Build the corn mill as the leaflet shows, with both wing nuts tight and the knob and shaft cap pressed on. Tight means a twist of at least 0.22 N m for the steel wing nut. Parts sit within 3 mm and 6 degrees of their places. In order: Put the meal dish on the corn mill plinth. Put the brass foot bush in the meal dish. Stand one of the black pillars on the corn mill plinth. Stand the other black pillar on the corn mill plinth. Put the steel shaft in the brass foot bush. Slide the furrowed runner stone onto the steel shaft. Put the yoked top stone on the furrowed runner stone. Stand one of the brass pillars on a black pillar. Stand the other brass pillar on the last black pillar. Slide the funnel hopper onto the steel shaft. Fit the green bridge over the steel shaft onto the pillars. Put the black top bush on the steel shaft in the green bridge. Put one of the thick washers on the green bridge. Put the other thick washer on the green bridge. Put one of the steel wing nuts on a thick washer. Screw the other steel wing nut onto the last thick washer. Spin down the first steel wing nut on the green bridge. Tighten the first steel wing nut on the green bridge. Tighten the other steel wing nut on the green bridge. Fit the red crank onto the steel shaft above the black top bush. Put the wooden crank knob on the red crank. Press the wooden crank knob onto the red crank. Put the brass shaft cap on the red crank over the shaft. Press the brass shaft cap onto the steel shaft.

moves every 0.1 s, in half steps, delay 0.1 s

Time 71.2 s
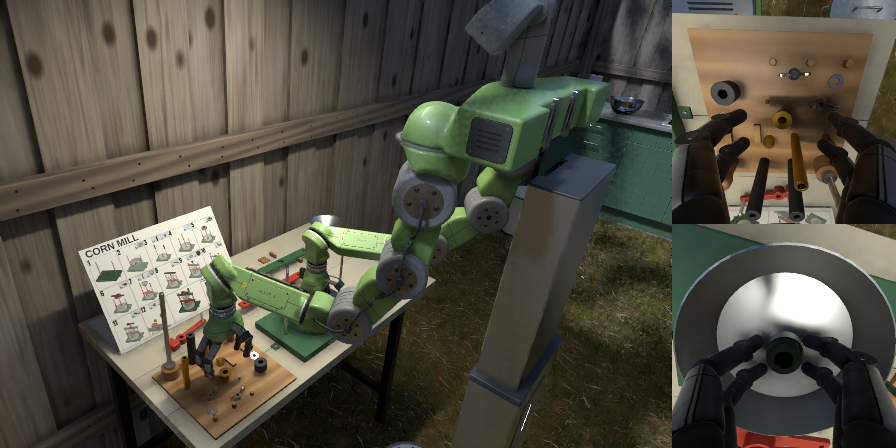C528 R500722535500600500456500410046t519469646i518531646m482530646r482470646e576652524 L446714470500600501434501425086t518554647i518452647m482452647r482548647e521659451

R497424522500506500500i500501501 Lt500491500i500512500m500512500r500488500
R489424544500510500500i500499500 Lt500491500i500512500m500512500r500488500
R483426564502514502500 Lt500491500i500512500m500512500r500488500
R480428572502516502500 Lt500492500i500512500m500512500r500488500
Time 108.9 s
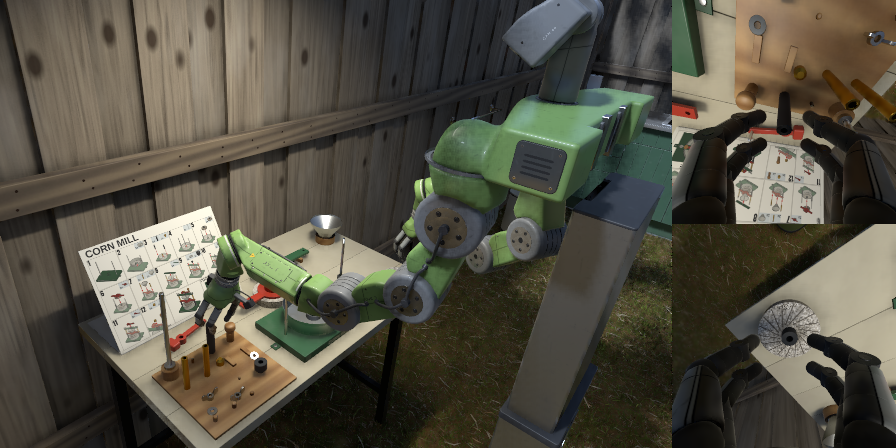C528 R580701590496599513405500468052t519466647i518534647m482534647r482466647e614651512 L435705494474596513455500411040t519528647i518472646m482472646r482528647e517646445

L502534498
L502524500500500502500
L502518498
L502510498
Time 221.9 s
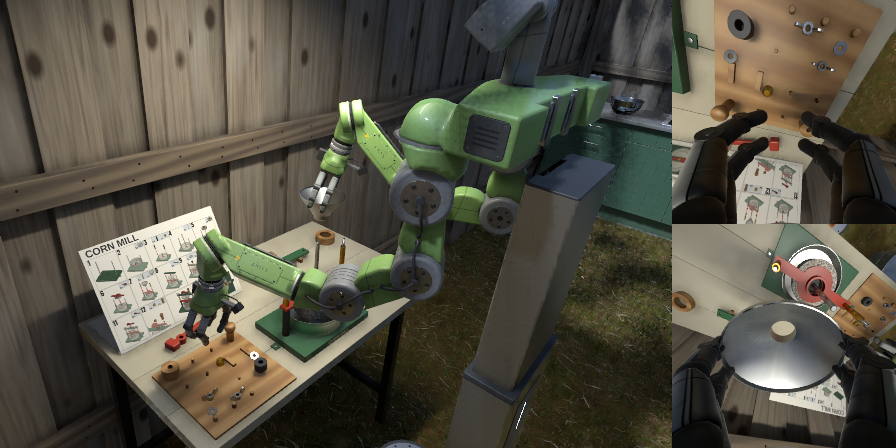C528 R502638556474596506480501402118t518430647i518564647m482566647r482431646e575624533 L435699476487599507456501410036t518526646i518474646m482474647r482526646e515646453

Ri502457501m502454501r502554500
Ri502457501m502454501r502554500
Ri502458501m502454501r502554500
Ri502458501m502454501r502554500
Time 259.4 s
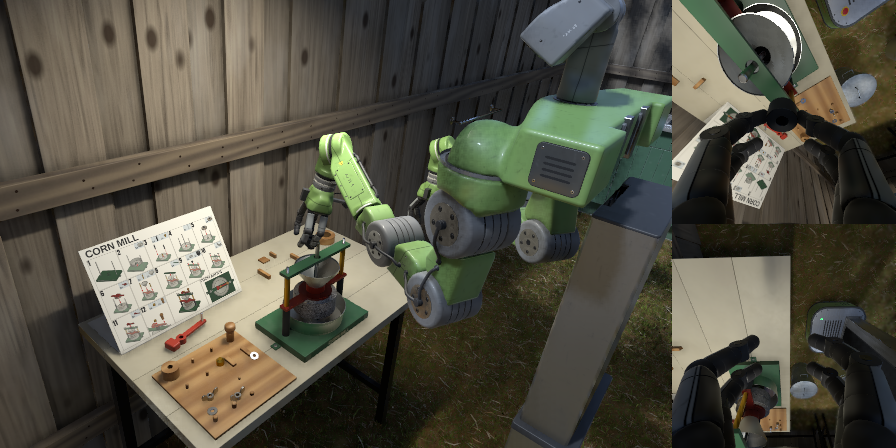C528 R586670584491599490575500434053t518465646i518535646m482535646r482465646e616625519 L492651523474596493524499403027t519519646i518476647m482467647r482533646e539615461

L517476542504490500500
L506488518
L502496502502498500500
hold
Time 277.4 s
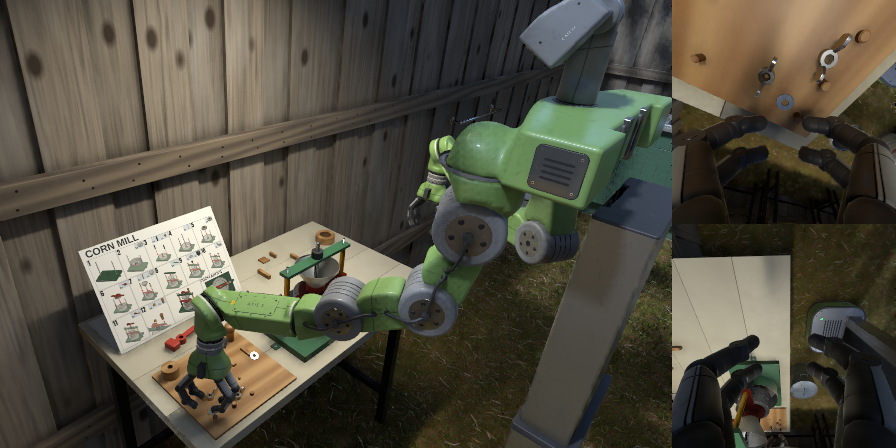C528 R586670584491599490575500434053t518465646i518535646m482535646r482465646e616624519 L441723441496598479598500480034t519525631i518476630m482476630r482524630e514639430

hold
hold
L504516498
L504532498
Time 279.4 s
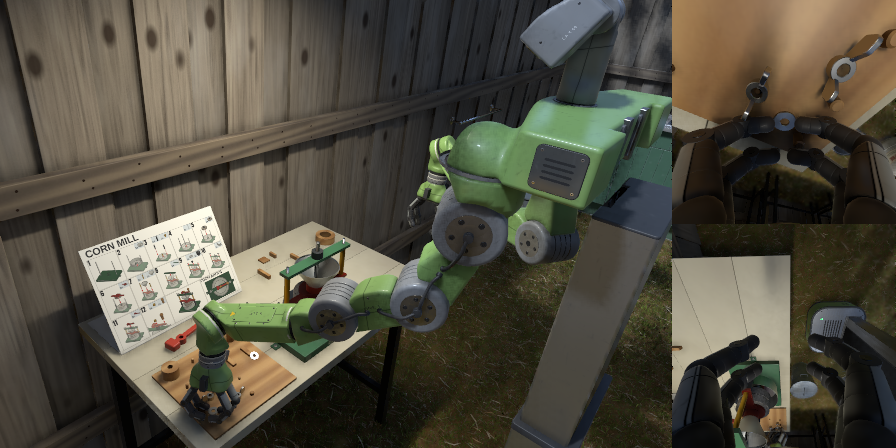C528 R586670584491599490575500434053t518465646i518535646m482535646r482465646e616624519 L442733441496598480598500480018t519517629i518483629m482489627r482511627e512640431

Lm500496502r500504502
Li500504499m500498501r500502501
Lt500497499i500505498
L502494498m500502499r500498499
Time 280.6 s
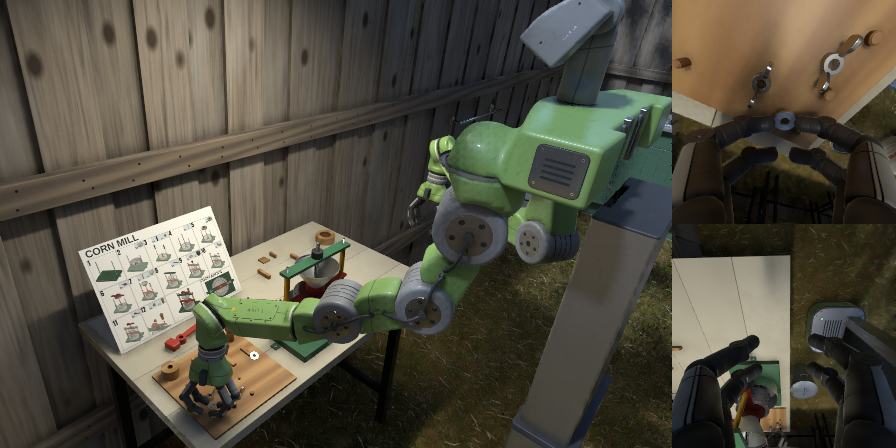C528 R586670584491599490575500434053t518465646i518535646m482535646r482465646e616624519 L442728441496598480598500480018t519517630i518483630m482486629r482513628e514641430

L514478518500504500500
L527456537500508500500e532506507
L539440553500510500500i500506498
L545430563500512500500t500496498i500507497m500501500r500499500
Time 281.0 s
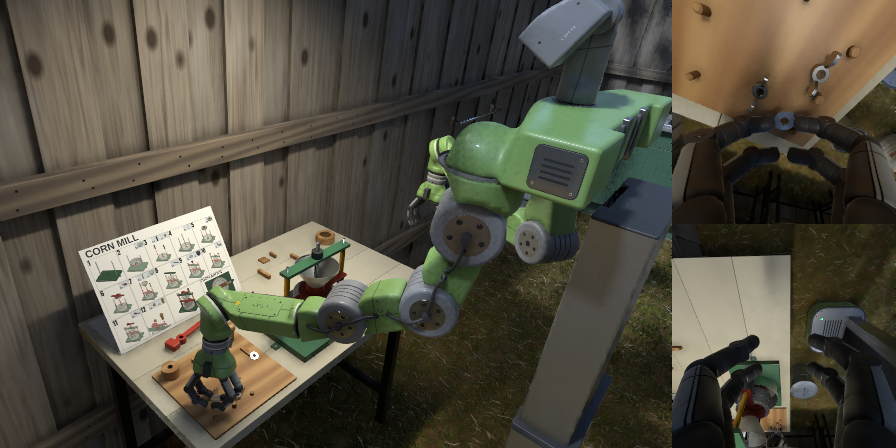C528 R586670584491599490575500434053t518465646i518535646m482535646r482465646e616624519 L444723445495598480597500477017t519517631i518483630m482488628r482511628e517642431

L548426567500514500500t500495497i500508496m500502499r500498499
L548426567500516498500t500494497i500508497m500504499r500496499
L546426567500516498500t500493497i500509497
L546426569500514498500m500504499r500497499
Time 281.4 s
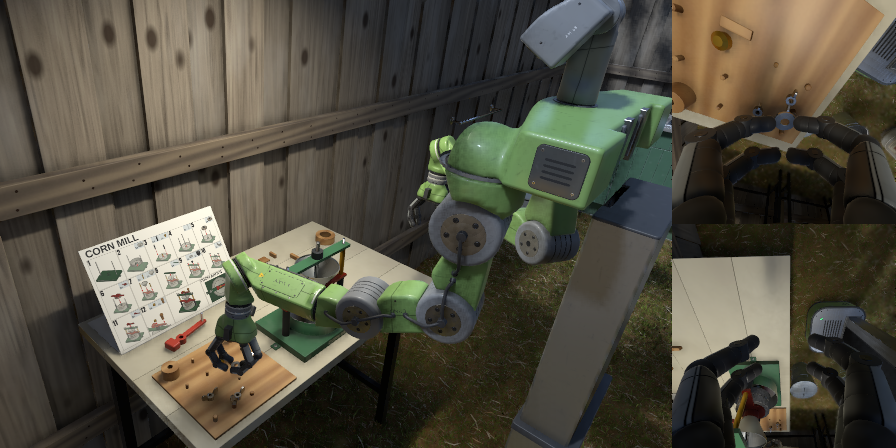C528 R586670584491599490575500434053t518465646i518535646m482535646r482465646e616624519 L454708460492598481594501467016t519516631i518484630m482490628r482510628e526640433

L548426569500514498500t499494497i500508497m500501500r500499500
L548426569500514498500t499496497i500507497m500498501r500502501
L548426567500514498500t500497498i500505497m500496502r500504502
L548424567500514498500i500504498m500496502r500504502e507468532
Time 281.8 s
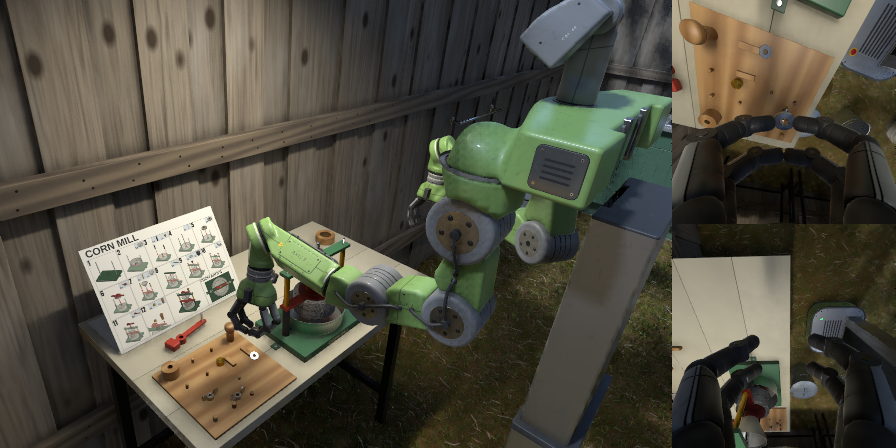C528 R586670584491599490575500434053t518465646i518535646m482535646r482465646e616624519 L464692474490598482590501457016t518516631i518484631m482492628r482508627e530634438

L548424569500514498500t500498499m500496502r500504502e505468534
L546424569500514498500i500503498
L546426567500514498500r500502501
L548426567500514498500t500499499m500498500
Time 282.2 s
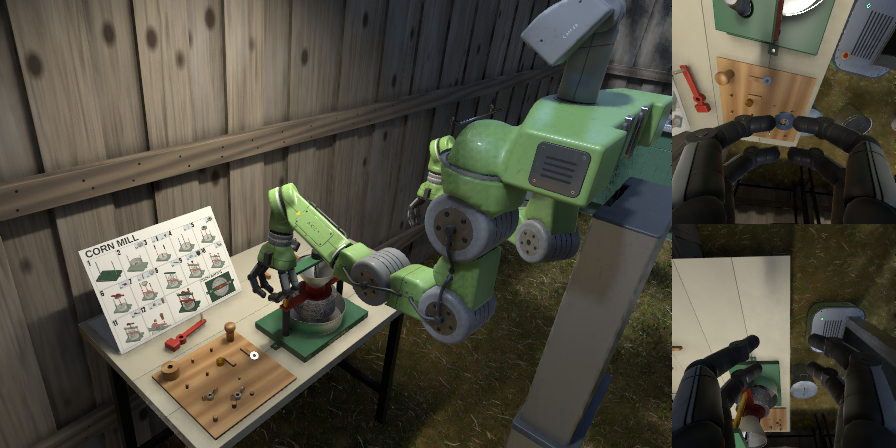C528 R586670584491599490575500434053t518465646i518535646m482535646r482465646e616624519 L473676489489598483585501447016t518516631i518484631m482488630r482512630e533627444

L548424567500514500500m500499500
L546424567500514500500t500498498i500504498m500501499r500499499
L546428567500514498500t500496499i500505498m500503499r500498499
L548432569500516498500t500496498i500506497r500497498
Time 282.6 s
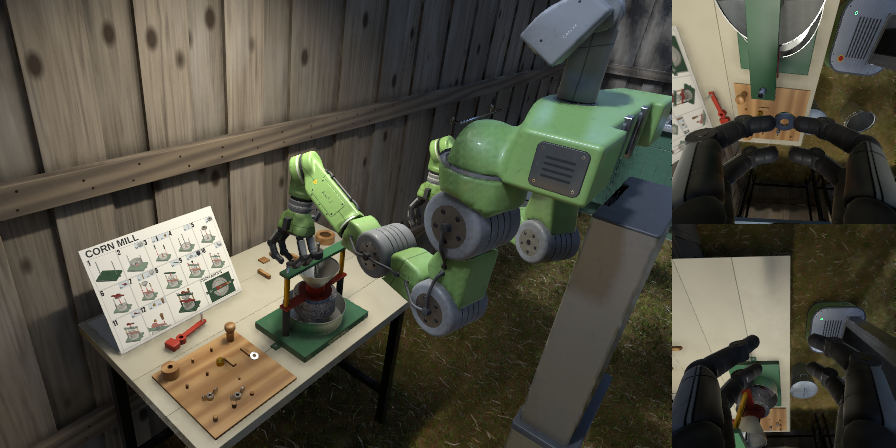C528 R586670584491599490575500434053t518465646i518535646m482535646r482465646e616624519 L483660504487598484579501439016t518516631i518484630m482487630r482513630e534616452

L552444575500516500500t500497499i500505498m500501500r500499500
L556462581500516500500
L560484585500516498500
L560506585502516498500
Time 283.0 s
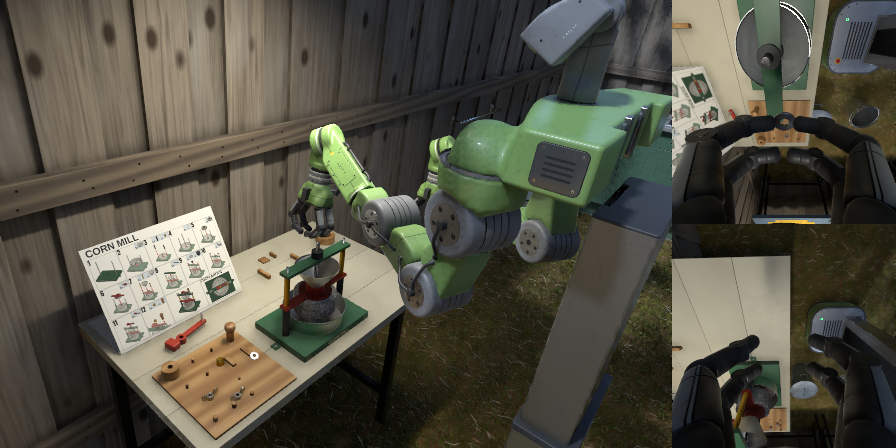C528 R586670584491599490575500434053t518465646i518535646m482535646r482465646e616624519 L494649521485598485571500430016t518516631i518484631m482489629r482511629e537605463

L558524585502516500500
L556536583502516500500
L554542579502516500500
L552540575504514500500
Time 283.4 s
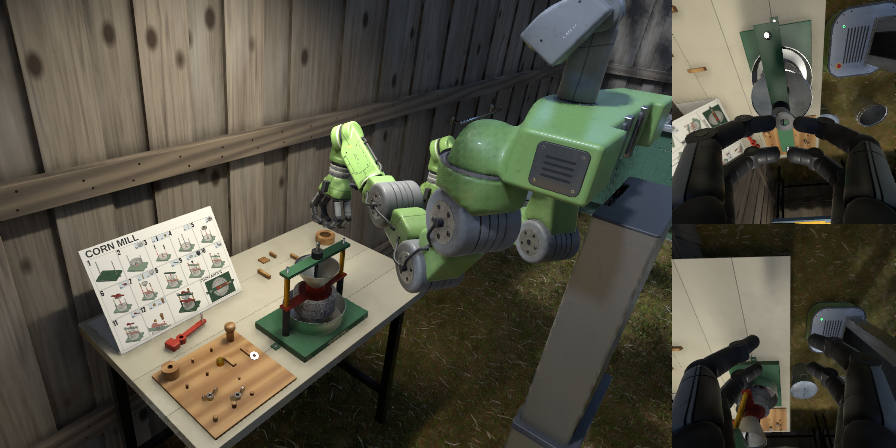C528 R586670584491599490575500434053t518465646i518535646m482535646r482465646e616624519 L507653541484598485563498422016t518516631i518484631m482489629r482511629e540603476

L541532559504510500500
L527522539504508500500
Re498498504 L512512518i499504498e504514516
Li499504498m500499500r500501500
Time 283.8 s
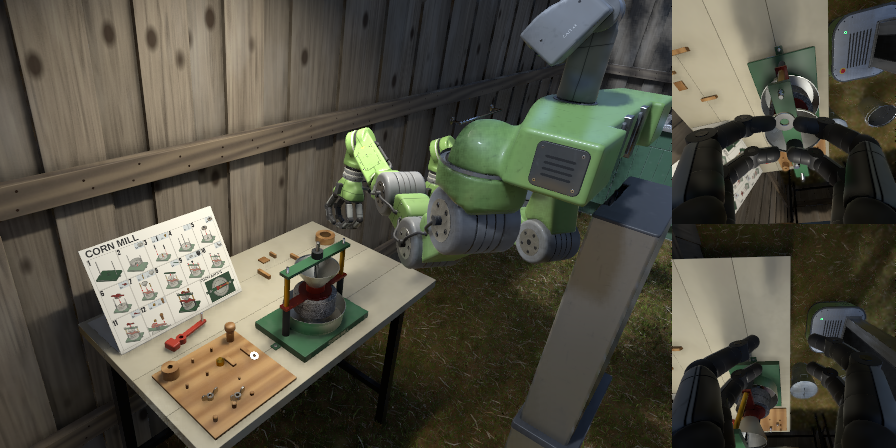C528 R586670584491599490575500434053t518465646i518535646m482535646r482465646e616624519 L516660554483598487556498417016t518516631i518484631m482489629r482511629e544601486

Li499504498
Li499504498
Li499504498
Li499504498
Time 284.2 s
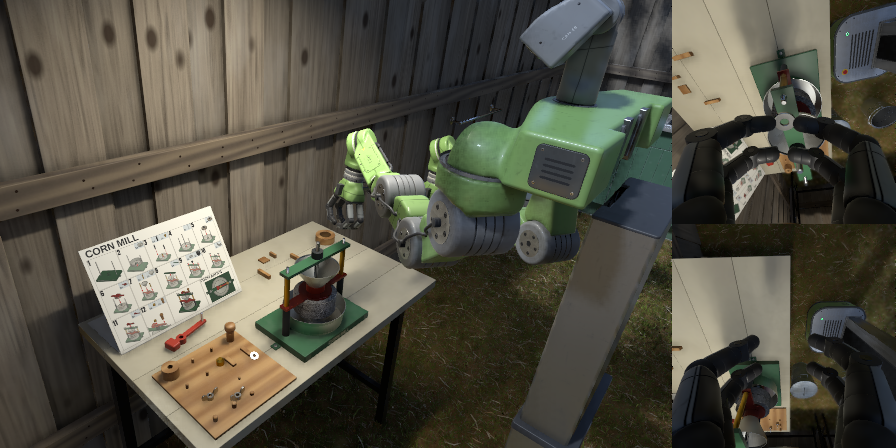C528 R586670584491599490575500434053t518465646i518535646m482535646r482465646e616624519 L516660555483598488556499417016t518516631i518484631m482488629r482512629e544603487

Li499504498
Li499504498
Li499504498
Li499504498
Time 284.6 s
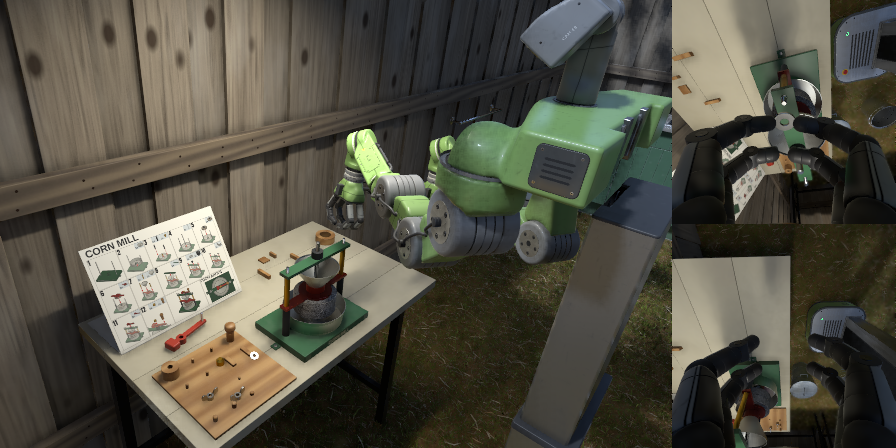C528 R586670584491599489575500434053t518465646i518535646m482535646r482465646e616624519 L516661555483598488555500417016t518516631i518484631m482488629r482512629e544603487

L500498494i499504498
L500498492i499504498
Li499504498
Li498504498
Li498504498
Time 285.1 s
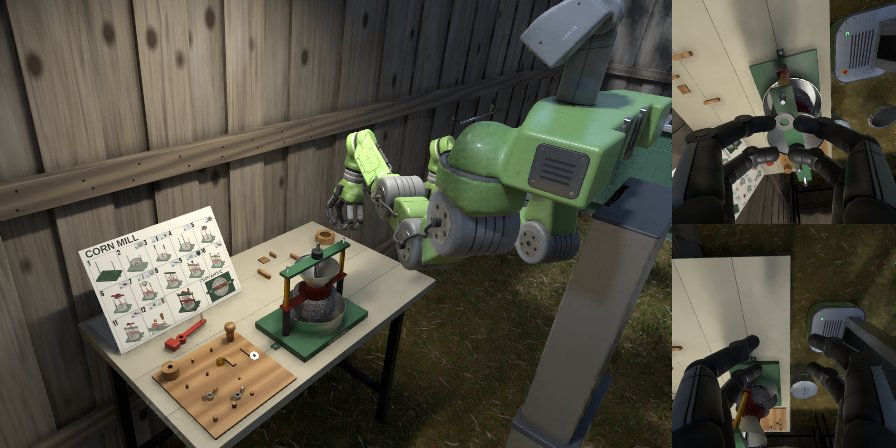C528 R586670584491599490575500434053t518465646i518535646m482535646r482465646e616624519 L516661554483598488556500417016t518516631i518484631m482488629r482512629e544604486

Li498504498
L500506498i498504498
L502522500i498504498
L506532502i498504498
L506532502i498504498
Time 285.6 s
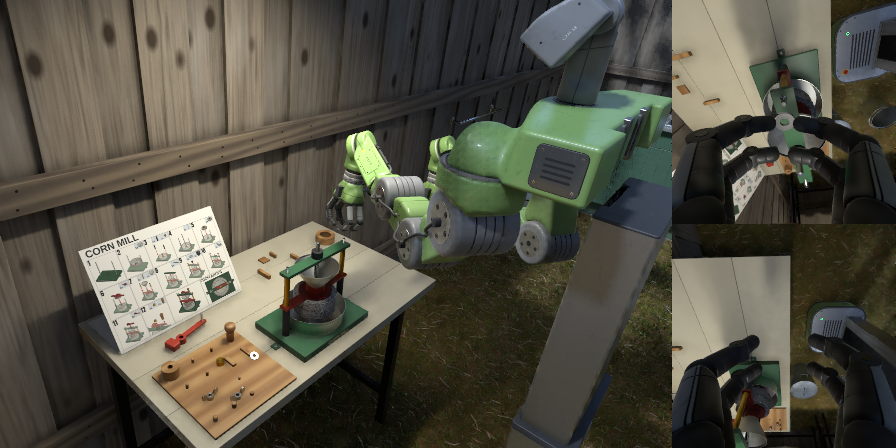C528 R586670584491599490575500434053t518465646i518535646m482535646r482465646e616624519 L516663555483598488556500417016t518516631i518484631m482488629r482512629e544605487

L502524498500500502500i498504498
L498518494i498504498
L494516492500500500500i498504498
L492516490i498504498
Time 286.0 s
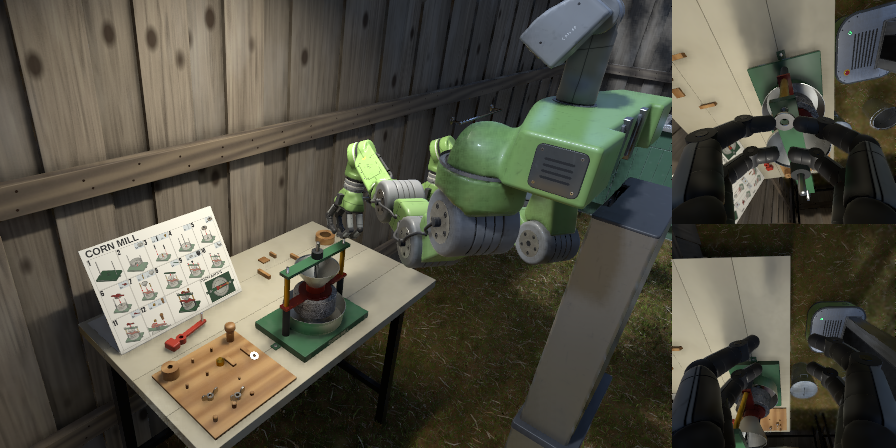C528 R586670584491599489575500434053t518465646i518535646m482535646r482465646e616624519 L516669555483598488556499417016t518516631i518484631m482488629r482512629e544607487

L496512492i498504498
L498508494i498504499
L500508496t500496498i498505498m500501499r500499499
Li498506497m500502499r500498499
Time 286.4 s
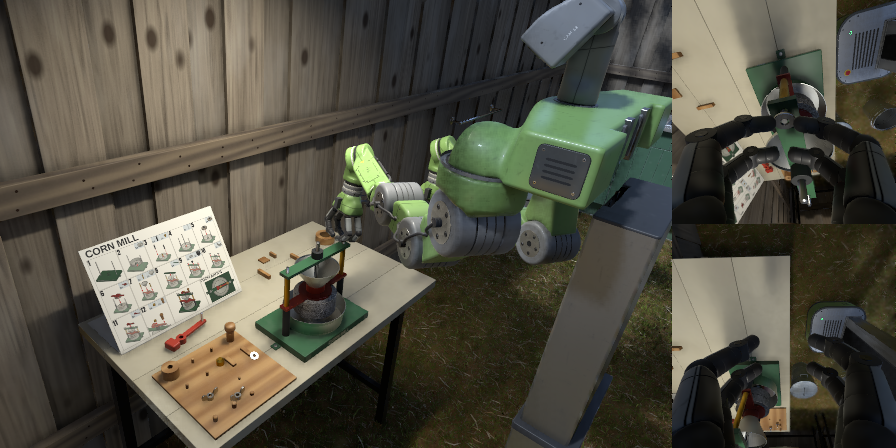C528 R586670584491599490575500434053t518465646i518535646m482535646r482465646e616624519 L516671555483598488556499417016t518516631i518484630m482488629r482512629e544608487

Lt500497499i498504498m500501500r500499500
Li498504498
Li498504498m500499500
L500502494i498504498m500499500r500501500
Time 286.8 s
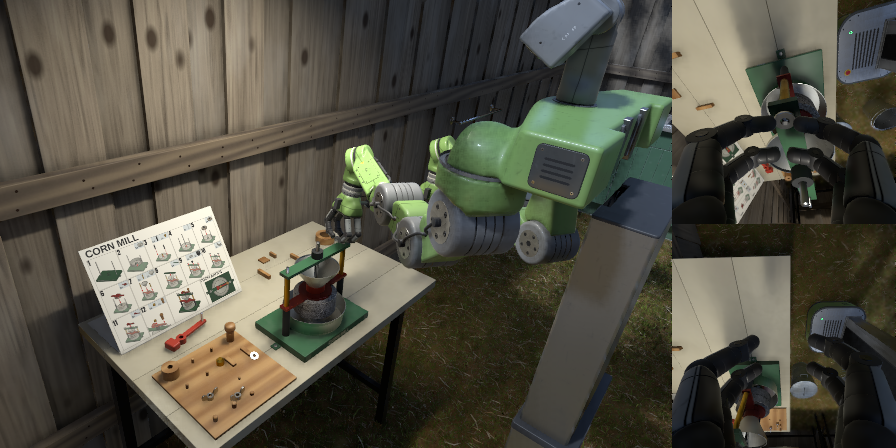C528 R586670584491599489575500434053t518465646i518535646m482535646r482465646e616624519 L516672555483598488556499417016t518516631i518484630m482489629r482511629e544608487

L500508496i498504498
L500512496i498504498
L500512496t500497498i498504498
L500508496i498504498
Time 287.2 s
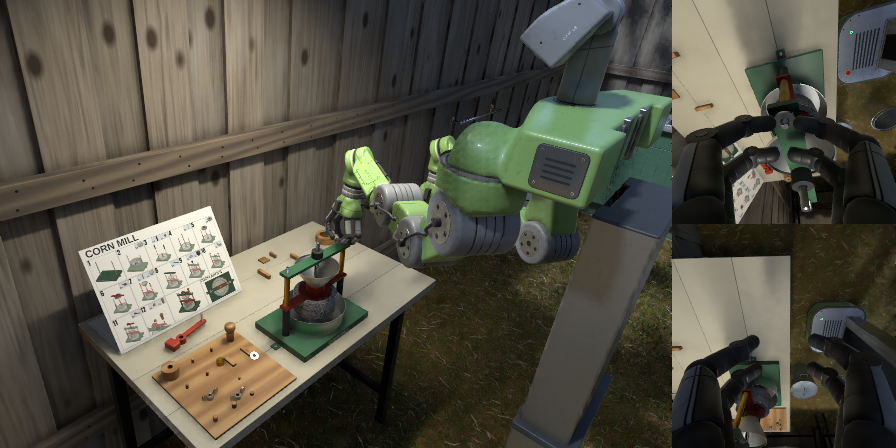C528 R586670584491599490575500434053t518465646i518535646m482535646r482465646e616624519 L516674555483598487556499417016t518516632i518484630m482488629r482512629e544609487

L500504494i498504498
Li498504498
Li498505498
Lt500496498i498506497m500501499r500498499
